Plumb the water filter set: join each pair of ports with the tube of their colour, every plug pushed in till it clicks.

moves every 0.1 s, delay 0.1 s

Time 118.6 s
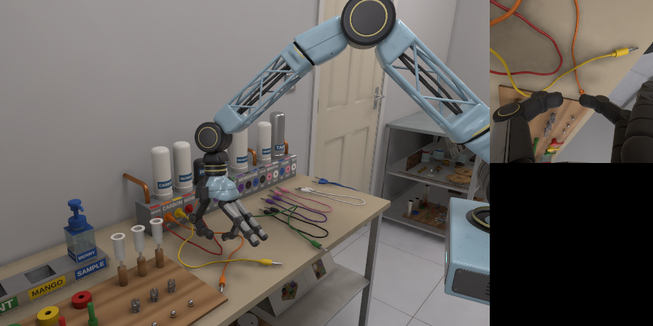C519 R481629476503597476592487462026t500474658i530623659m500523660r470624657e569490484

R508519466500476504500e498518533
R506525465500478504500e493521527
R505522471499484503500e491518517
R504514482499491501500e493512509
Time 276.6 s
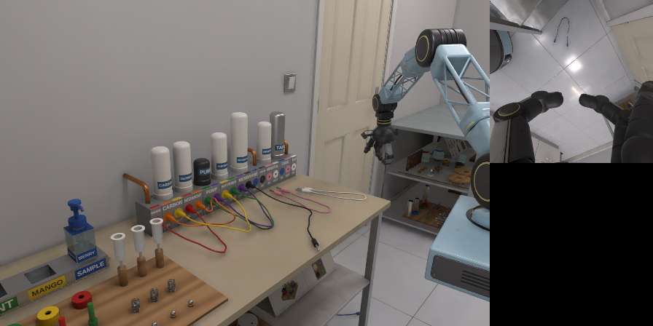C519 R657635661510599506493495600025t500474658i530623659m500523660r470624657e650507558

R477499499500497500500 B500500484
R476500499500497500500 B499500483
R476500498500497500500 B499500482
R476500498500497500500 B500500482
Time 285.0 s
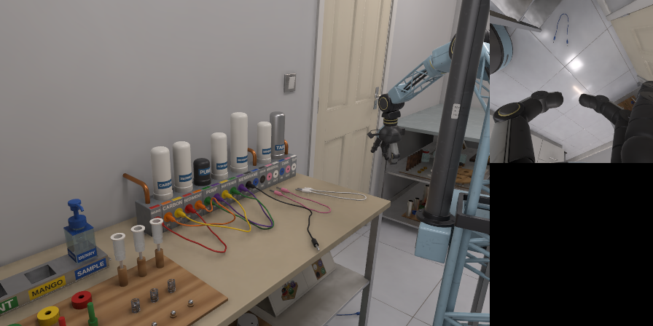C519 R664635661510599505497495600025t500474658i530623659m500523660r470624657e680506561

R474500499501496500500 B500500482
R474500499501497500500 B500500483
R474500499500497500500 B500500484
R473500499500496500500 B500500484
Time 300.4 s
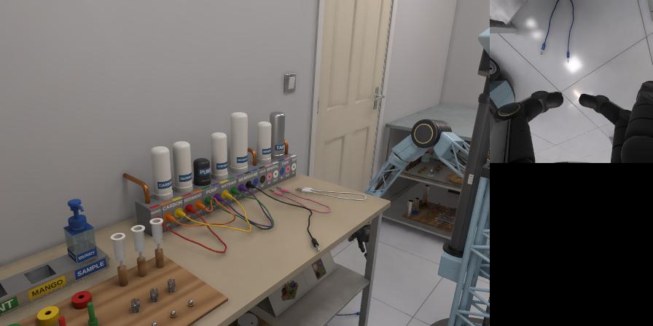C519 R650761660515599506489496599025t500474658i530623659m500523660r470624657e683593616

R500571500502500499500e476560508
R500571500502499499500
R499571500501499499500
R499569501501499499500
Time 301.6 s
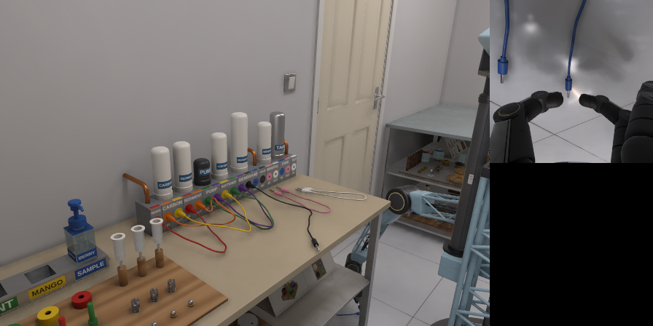C519 R650836660520598507487496599025t500474658i530623659m500523660r470624657e669664618

hold
R502505499500497500500
R503511498500495500500e502509499
R503519497500495500500e503518498
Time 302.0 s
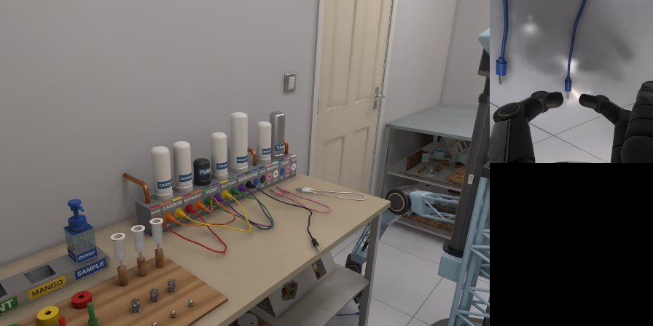C519 R649837660520598508486495599025t500474658i530623659m500523660r470624657e669665618

R501522498e504522497
R501516499501499500500
hold
hold
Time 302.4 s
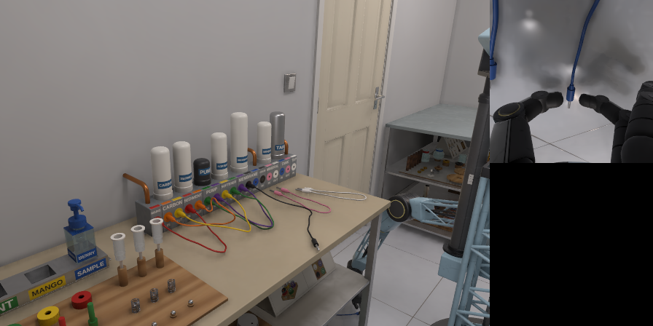C519 R650845659520598509481495598025t500474658i530623659m500523660r470624657e670672617

hold
hold
hold
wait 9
Re496499497
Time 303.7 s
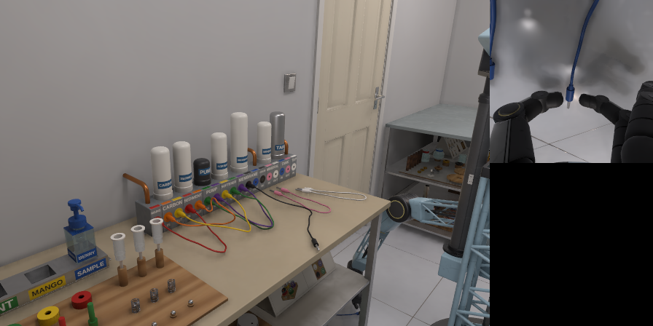C519 R650844659520598509481494598025t500474658i530623659m500523660r470624657e670672617

Re492500495
Re492500495
R500500500t500503500i500502498m500497500e493502496
R499501500499500500500t500505500m500495500e495501495
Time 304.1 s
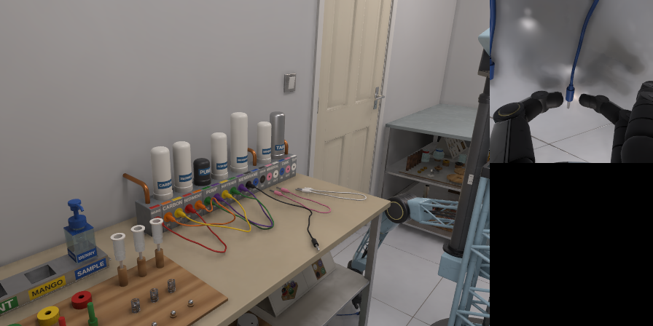C519 R650845659519598509481494598025t500474658i530623659m500523660r470624657e667672615

Rm500495500
Rt500504500m500495500
Rt500503500m500495500
Rt500504500m500495500
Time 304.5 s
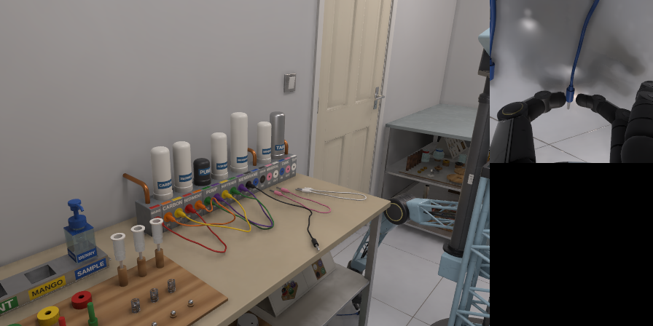C519 R650845659520598509481495598014t500479658i530622660m500517660r470624657e666673614

Rt500504499m500495500e496500497
Rt500504499m500495500
Rt500504499m500495500
R501500500t500504500m500495500e497500498
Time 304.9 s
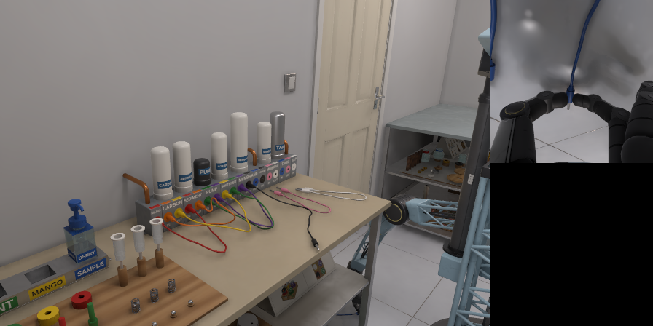C519 R650845659519598509481495598004t500483658i530622660m500511660r470624657e665673613

Rt500504500
Rt500504500
Rt500505500
R500495500t500498500i500504496m500505500
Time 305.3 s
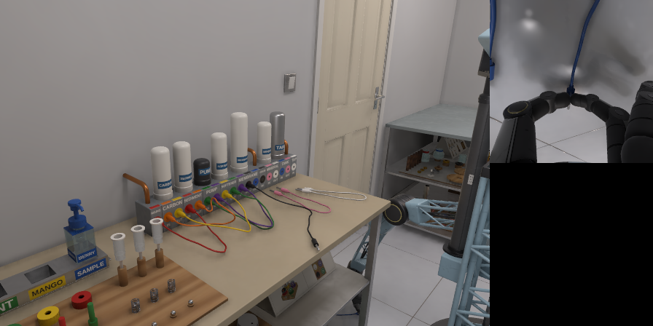C519 R650845659520598509481495598000t500487658i530622660m500508661r470624657e664673613

R500486500t500494499m500508499
R499475500t500490499m500510499
R499466500t500489500m500511500
R500463500m500508500
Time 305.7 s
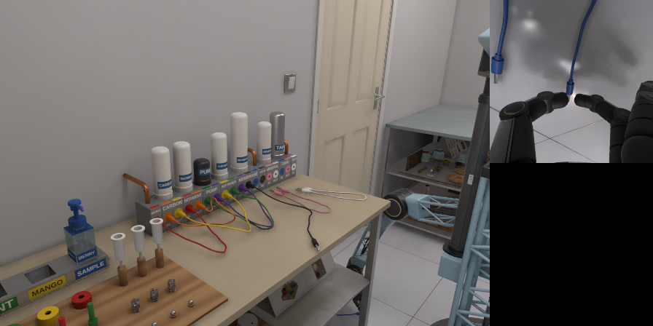C519 R650838659519598509481495598012t500481658i530622659m500517660r470624657e663667614

R501465500t500495500m500505500
R500470500
R500477500
R500485500
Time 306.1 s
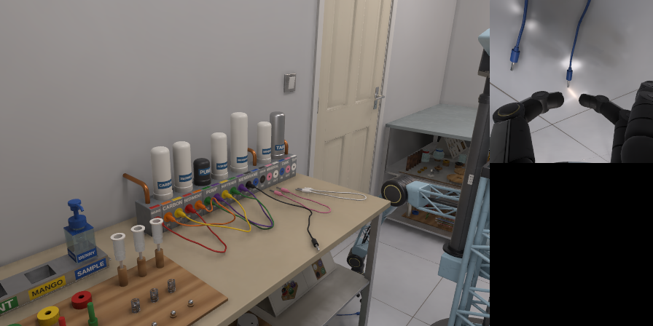C519 R650824659519598509481495598024t500475657i530622659m500523660r470624657e661651614

hold
hold
R500500500
hold
R500501500
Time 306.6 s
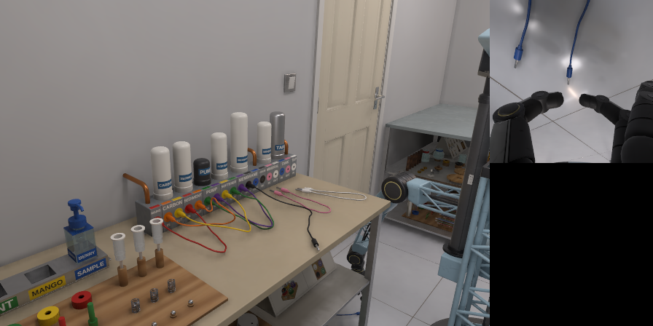C519 R650821659519598509481495598025t500475658i530622659m500523660r470624657e661648615

R500507500e501508501
R500516500e501516501
R500524500e500523500
R500527500e500526500
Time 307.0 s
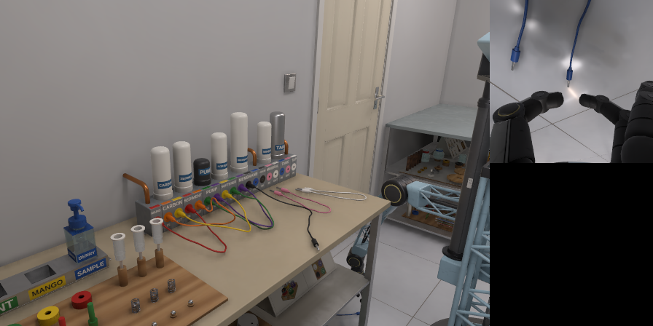C519 R650826659520598509481495598025t500475658i530622659m500523660r470624657e662651615

R500527500e500527500
R500524500e500524500
R500518500e499518500
R500510500
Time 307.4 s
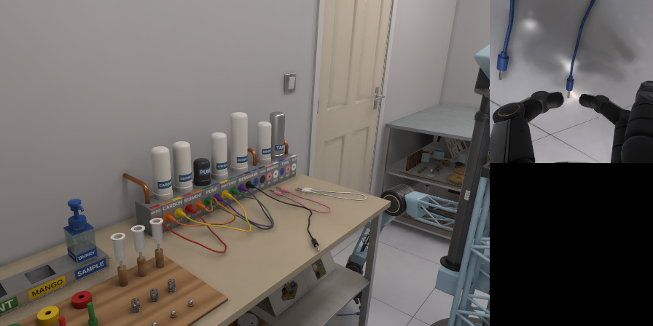C519 R650837659520598509481495598025t500475658i530622659m500523660r470624657e662663615

hold
hold
hold
hold
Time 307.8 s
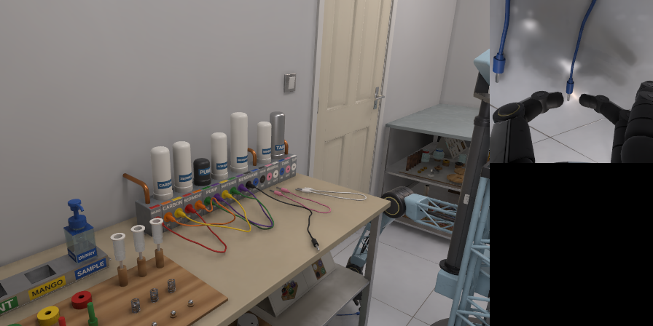C519 R650839659520598509481495598025t500475658i530622659m500523660r470624657e661665615

R500501500
R500509500
R499518499
R500522499
R499520500501500501500
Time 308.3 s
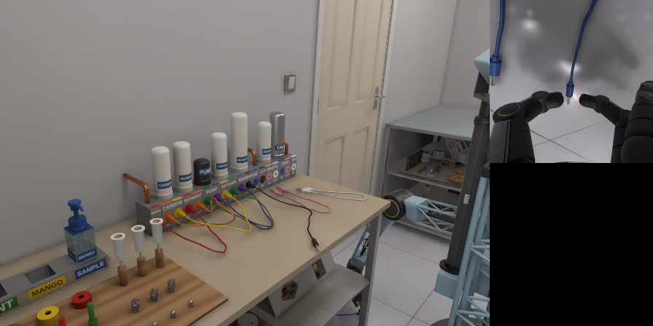C519 R650843659520598508481495598025t500475658i530622659m500523660r470624657e662669615

R500515500
R500509500
R500504500
hold
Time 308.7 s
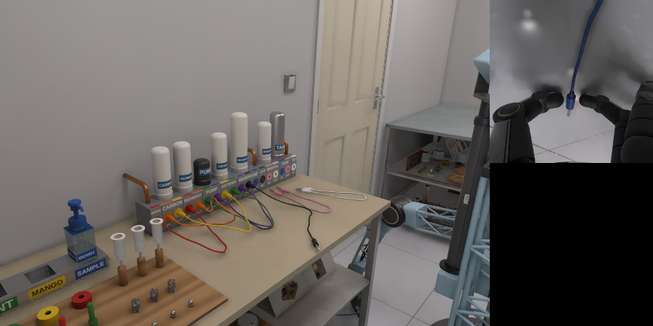C519 R650849659519598509481495598025t500475657i530622659m500523660r470624657e662676614

hold
Rt500504501i500503497m500497500
Rt500505501m500495500
Rm500495500
Rt500504501i500503497m500495500
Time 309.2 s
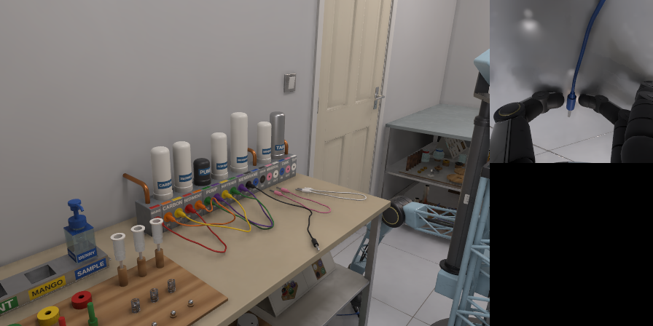C519 R650849659519598509481495598021t500477657i530622660m500521660r470624657e662676614

Rm500495500
Rt500503500m500495500
Rt500504500m500495500
Rt500499500m500499500
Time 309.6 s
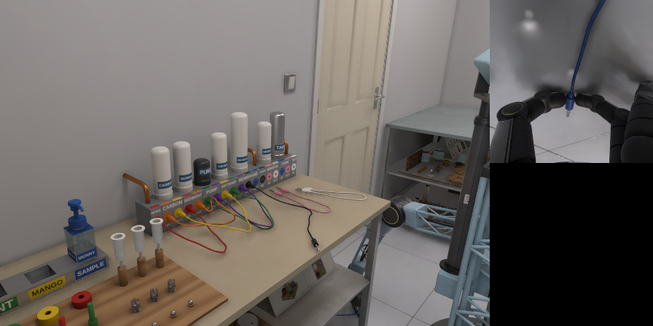C519 R650849659519598509481495598013t500479658i530621661m500515660r470624657e662676614

Rt500507496i500502498m500486492r500498502
Rt500516490i500499501m500474481r500495504
Rt500523486i500495504m500467473r500492506
Ri500492506m500469475r500492506
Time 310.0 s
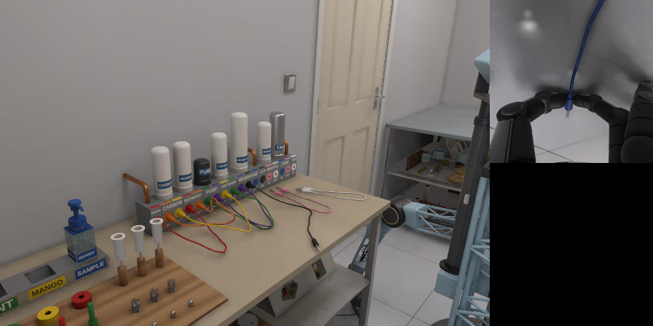C519 R650849659519598509481495598008t500480656i530620661m500512659r470622659e662676614

Rt500523486i500491507m500467475r500492506
Rr500492505
Ri500492506r500492505
Ri500491507m500466474r500492505
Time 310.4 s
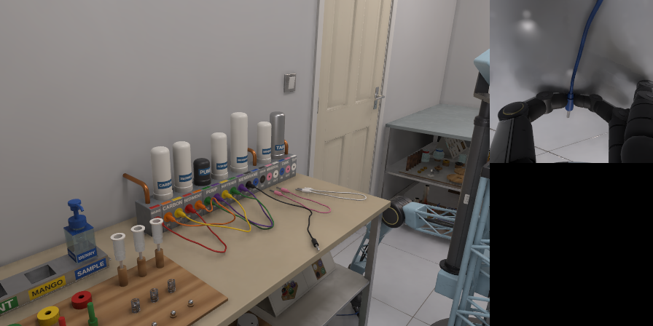C519 R650849659518598510481494598007t500482657i530617663m500513659r470612666e661676614

hold
Rr500494504
Rr500494504
Rr500494504
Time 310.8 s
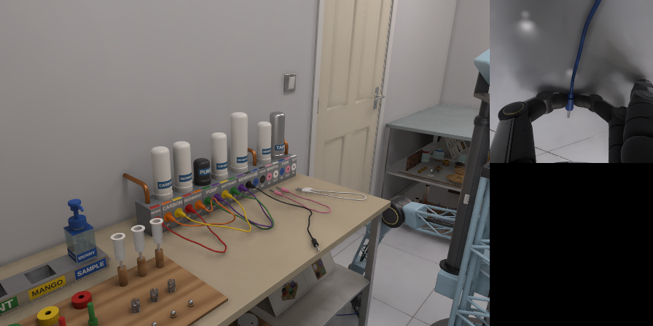C519 R650849660518598511481493598007t500482657i530615665m500513659r470604671e661675613

Rr500493504
hold
hold
R502489498
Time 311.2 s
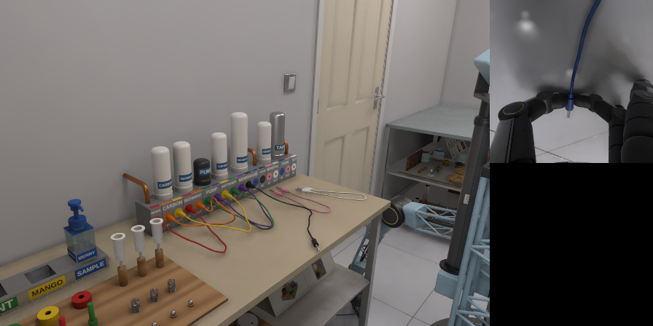C519 R650849660518598511481493598007t500482657i530614666m500513659r470597675e661675613

R503475499
R506461505498499499500t500520487i500496502m500467476r500498501
R510455510499498499500t500518488m500470479r500498501
R514453515499496499500
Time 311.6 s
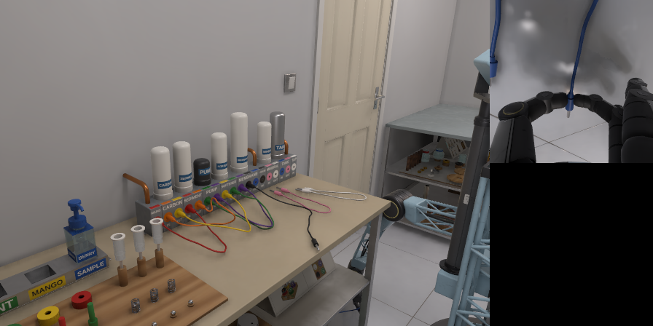C519 R651840660519598510481494598007t500482657i530606672m500513659r470595676e661666614

R517454517499496500500t500521486m500467475r500499500
R519454518499496500500t500522485i500506496m500466473
R518455517500496500500
R517459516500496499500t500520487i500506496m500469477
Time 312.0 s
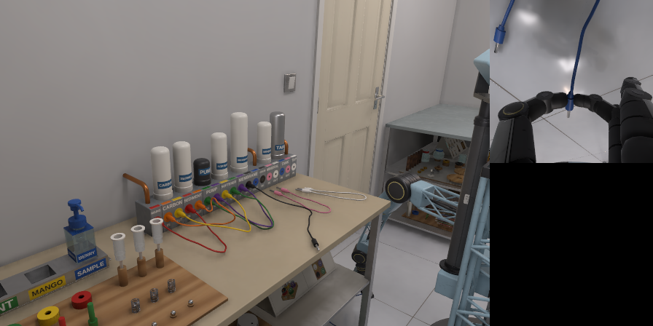C519 R658820666518598511475494597007t500482657i530601674m500513659r470593677e668647618

R516464514499496499500t500522486m500466474
R512471512499497499500t500521487m500467476
R508479508500498500500t500518488i500505497m500470479
R504490504t500516490m500473482r500499500
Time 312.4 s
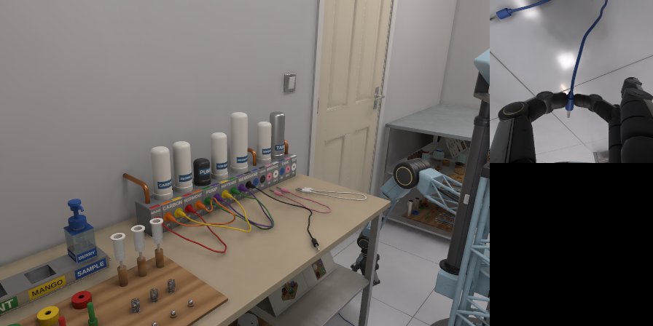C519 R664805673518598511469494595007t500482657i530602674m500513659r470594677e675633620

Rt500513492i500503498m500478486r500496502
R500500500t500510494m500482490
Rt500510495i500501499m500483491r500499500
Ri500503498m500483490r500502499
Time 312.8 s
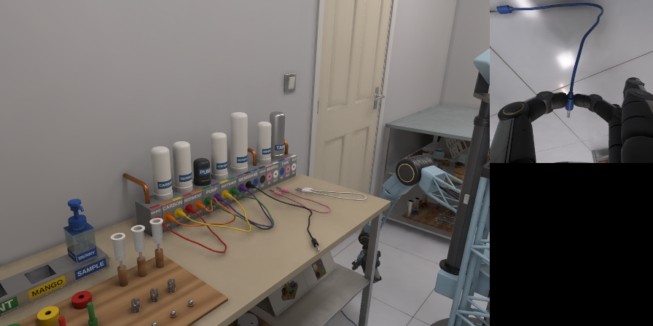C519 R665802674518598512469494595007t500482657i530603673m500513660r470591678e676631620

hold
hold
R500497500i500505497r500502499
R500492500e504493502
R500488500e503488502
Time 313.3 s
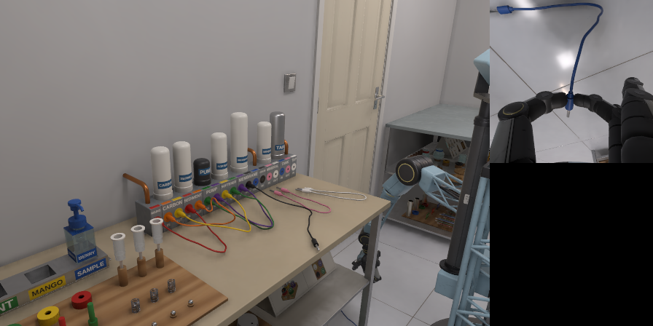C519 R665802674518598512469494595008t500482658i530603673m500513660r470593677e676631620

R500485500e501485501
R500482499e500482500
R501478500e501479500
R501474500e501475499
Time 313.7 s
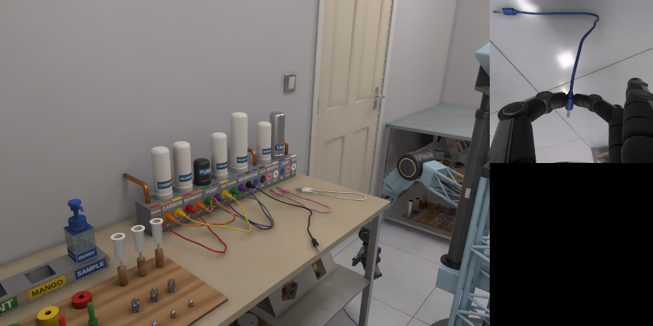C519 R665796673518598512469494595008t500482658i530607671m500513660r470594676e677624620

R501475500e501476499
R500477500e501478500
R500480500e501480501
R500478500e500479500
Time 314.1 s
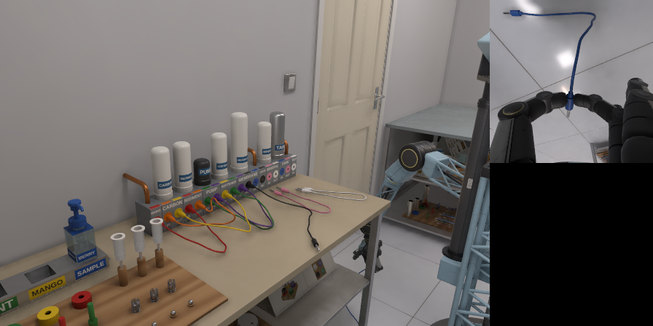C519 R665785673518598512469494595008t500482658i530607671m500513660r470594676e677614620

R500479500e500480500
R500480500e500481500
R500482500e500482501
R500480500e500480501
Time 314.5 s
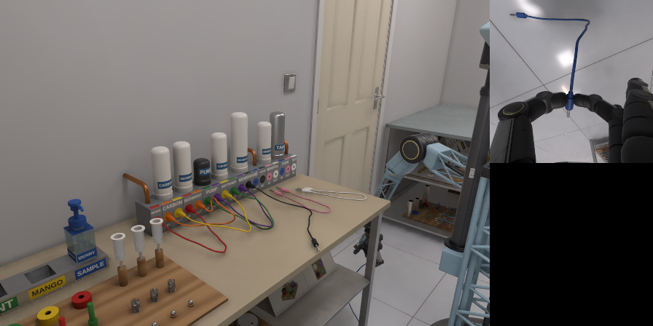C519 R665777673518598512469494595008t500482658i530607671m500513660r470594676e678606620

R500477500e500478500
R500478500e500479500
R500478500e500479500
R500478500e500479500
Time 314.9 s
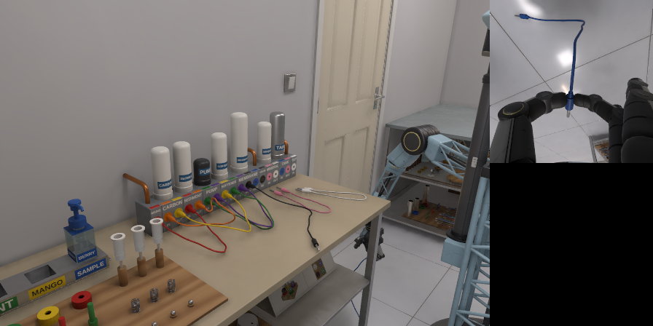C519 R665768673518598512469494595008t500482658i530607671m500513660r470594676e677597620

R500479500e500479500
R500478500e500479500
R500480500e500480501
R500479500e501479501
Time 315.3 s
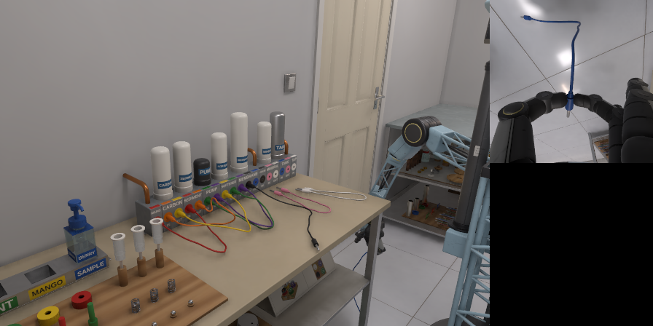C519 R665759674518598512469494595008t500482658i530607671m500513660r470594676e677588620

R500478500e500478501
R500476500e500477500
R500476499e500477500
R501477500e500477500
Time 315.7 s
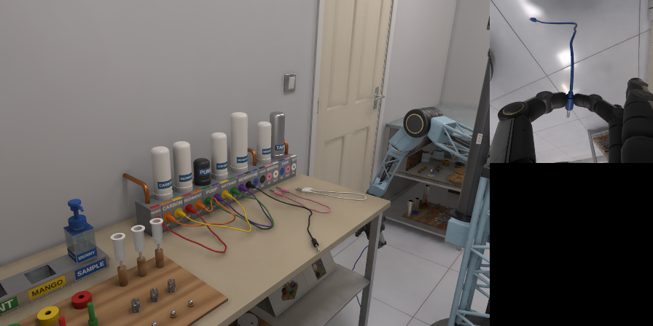C519 R665749674518598512469494595008t500482658i530607671m500513660r470594676e677579620

R500477500e500478500
R500478500e501479500
R500480500e501481500
R501482500e500483500
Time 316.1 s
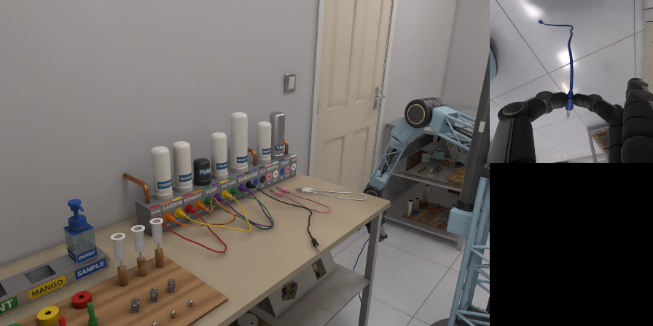C519 R665740673518598512469494595008t500482658i530607671m500513660r470594676e678569620

R500484500e500484501
R500481500e500482501
R500478500e500479500
R500479499e500479500
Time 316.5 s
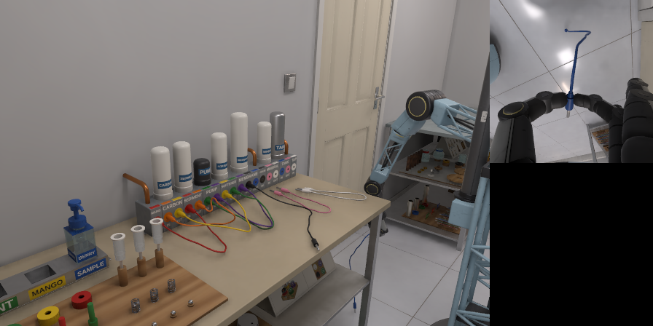C519 R665733674518598512469494595008t500482658i530607671m500513660r470594676e678562620

R500480499e500480500
R500480500e500481500
R500481500e500482500
R500483500e500484501
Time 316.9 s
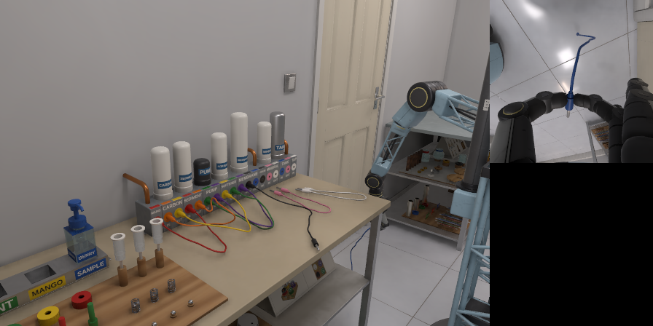C519 R665724673518598512469494595008t500482658i530607671m500513660r470594676e677553620

R500487500e499487502
R501491500
hold
hold
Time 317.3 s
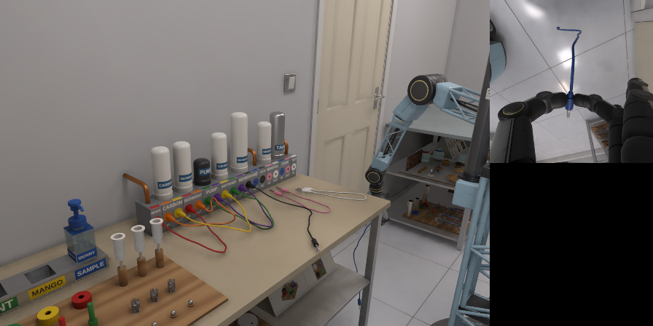C519 R665718674518598512469494595008t500482658i530607671m500513660r470594676e677547621

R500498500
hold
hold
hold
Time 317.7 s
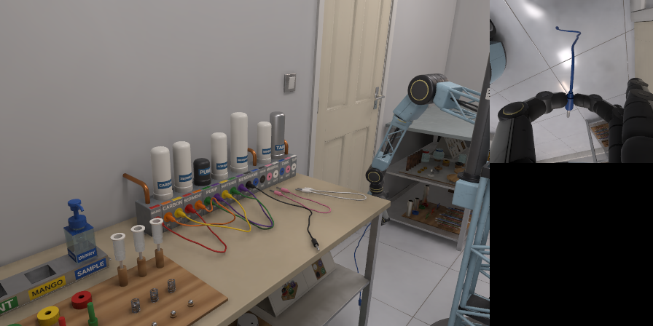C519 R665718674518598512469494595008t500482658i530607671m500513660r470594676e677547620

R500481500500498500500
R499460501499495499500
R499441502500493500500t500512493m500481488
R500434502500492500500
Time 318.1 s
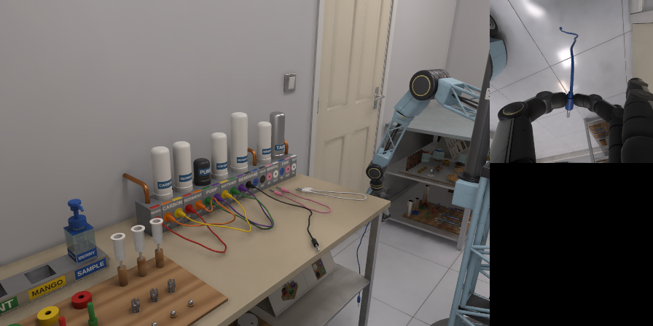C519 R665710674518598512465495594008t500482658i530607671m500513660r470594676e679540619

R500429502499491500500t500514491m500478485r500501500
R500428501499490500500t500516490m500474482
R501428502499490500500t500518488m500471479
R500428502499491499500t500520487m500469476
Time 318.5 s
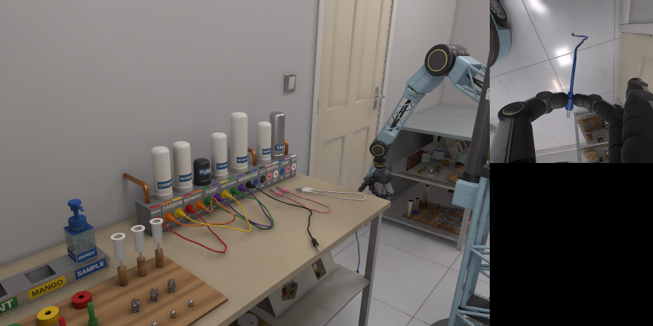C519 R665682674516598515453494588007t500482657i530607671m500512660r470595676e688517612

R500428502499491499500t500522485m500466473
R500429502500491500500
R501428502500491500500t500524485m500465473
R500428502499490500500
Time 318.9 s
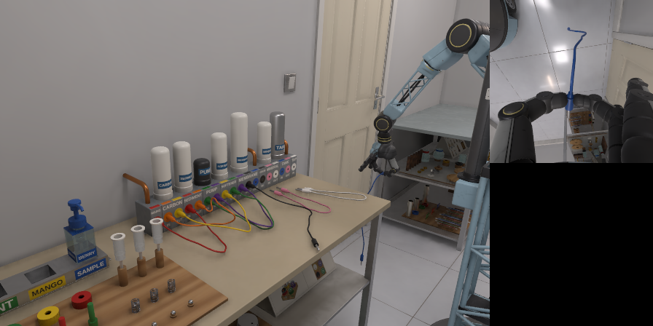C519 R665652675514598517441494581007t500482657i530607671m500512659r470595676e700497602

R499429502499490500500
R500429502499491499500
R499428501500491499500
R498428501500491499500
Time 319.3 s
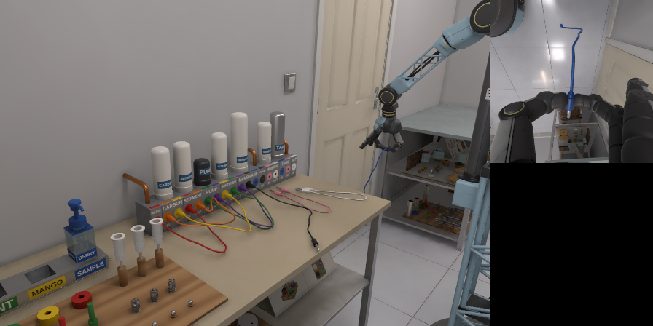C519 R665622676512598519430495571006t500483657i530607671m500513660r470595676e711482591

R497428501500491499500
R497429501500492499500
R496428500500492499500
R496428500500492499500
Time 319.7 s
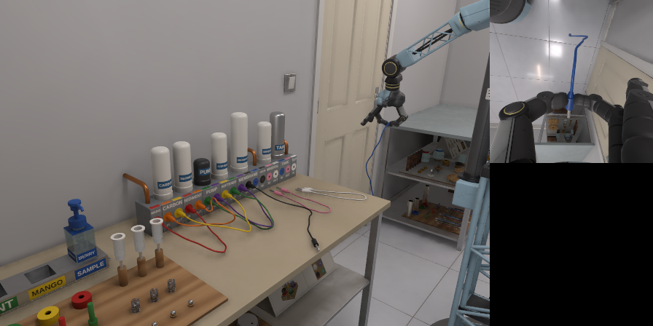C519 R664592676510597521421495561006t500483658i530607671m500513660r470595676e718472578

R496429500501491499500
R496429500501491499500
R497429500501492500500
R497429500501492500500
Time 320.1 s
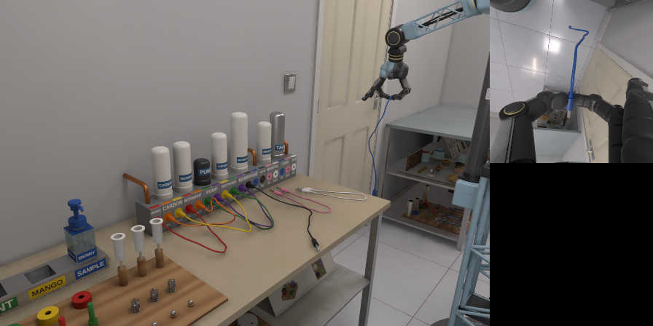C519 R662561676508597524414495550006t500483658i530607671m500513660r470595676e722466569

R497429501501491499500
R496430500501491499500
R497434500501493499500
R498441500501494499500
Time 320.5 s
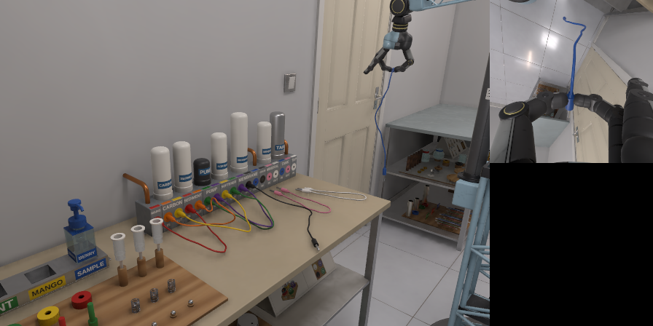C519 R661531676505596526408495539006t500483658i530607671m500513660r470595676e724463563

R497454501500494500500
R498468501500496500500
R500484501
R500495500
